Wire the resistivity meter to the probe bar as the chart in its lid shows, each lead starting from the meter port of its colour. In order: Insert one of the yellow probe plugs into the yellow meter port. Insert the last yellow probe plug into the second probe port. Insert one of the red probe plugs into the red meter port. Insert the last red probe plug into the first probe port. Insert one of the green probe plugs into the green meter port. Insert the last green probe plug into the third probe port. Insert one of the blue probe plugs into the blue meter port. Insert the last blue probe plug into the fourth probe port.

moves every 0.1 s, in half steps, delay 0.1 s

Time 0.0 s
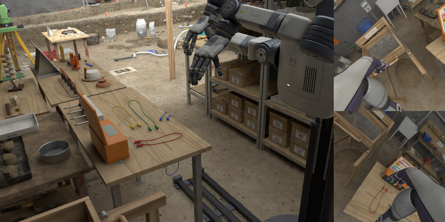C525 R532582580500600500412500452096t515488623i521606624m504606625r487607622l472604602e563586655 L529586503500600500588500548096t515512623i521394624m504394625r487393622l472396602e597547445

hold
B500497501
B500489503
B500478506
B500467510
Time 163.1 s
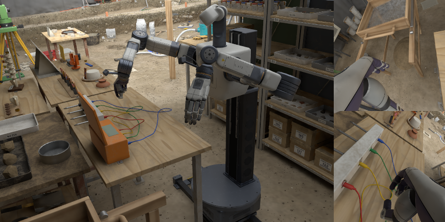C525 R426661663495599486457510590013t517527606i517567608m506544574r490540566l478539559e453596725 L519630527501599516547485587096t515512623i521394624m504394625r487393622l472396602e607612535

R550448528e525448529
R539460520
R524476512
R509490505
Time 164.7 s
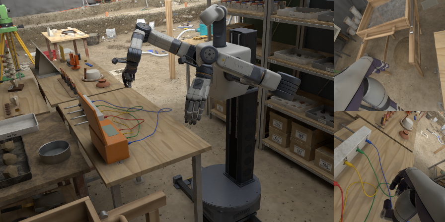C525 R435652668495599487458510590013t517527606i517567608m506544574r490540566l478539559e457588731 L519630527501599516547485587096t515512623i521394624m504394625r487393622l472396602e607612535

done
